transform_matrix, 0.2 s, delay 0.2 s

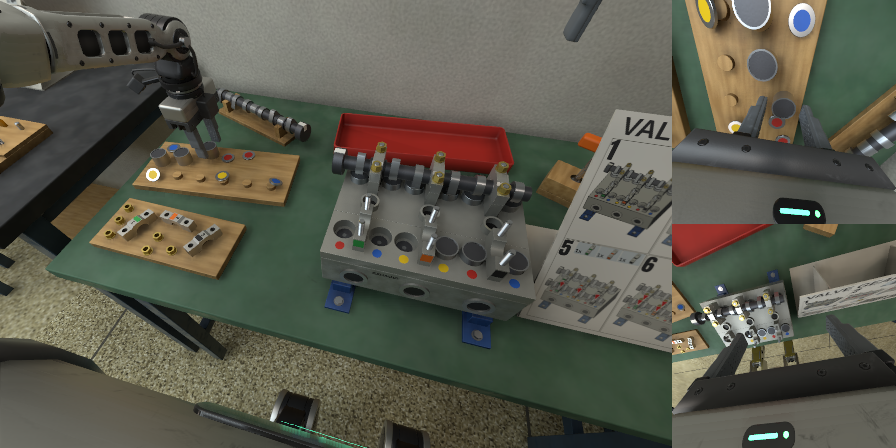R 468 -178 350, 0 0 -100, 0 -100 0, 110. L 551 414 44, 0 0 -100, 100 0 0, 46. Base. Head 14 53. Camera 112 18 462, 58 15 -80, 25 -97 0
right matrix: 1.000 0.000 0.000 0.468 0.000 -1.000 0.000 -0.178 0.000 0.000 -1.000 0.350; gripper: 0.110
left matrix: 0.002 1.000 0.000 0.551 1.000 -0.002 0.003 0.414 0.003 0.000 -1.000 0.044; gripper: 0.046
base: 0.000 0.000 0.000
head: 0.252 0.931

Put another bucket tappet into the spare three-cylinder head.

left matrix: 0.002 1.000 0.001 0.550 1.000 -0.002 0.003 0.414 0.003 0.001 -1.000 0.043; gripper: 0.006
